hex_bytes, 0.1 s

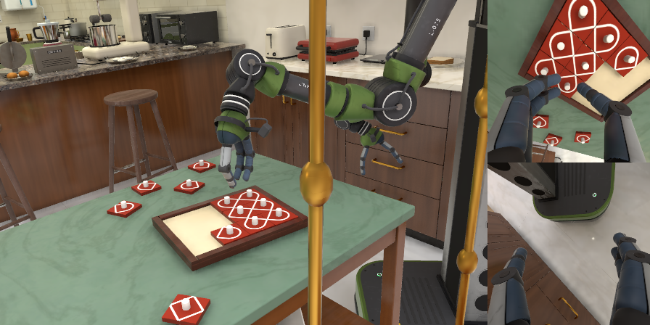R 493 681 1610, 25 90 -36, -96 27 3, 126, tips 0 -75 146, 12 74 147, -12 74 147. L -42 388 904, 0 100 0, -47 0 -88, 24, tips 0 21 146, 12 -20 146, -12 -20 146. Base. Camera 1293, -3 36 93, 100 7 0

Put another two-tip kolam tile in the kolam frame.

7FF8097FF8008008000008008008008008008008008008007F4804808800800800CE08008008008008008008008008008D57F0770
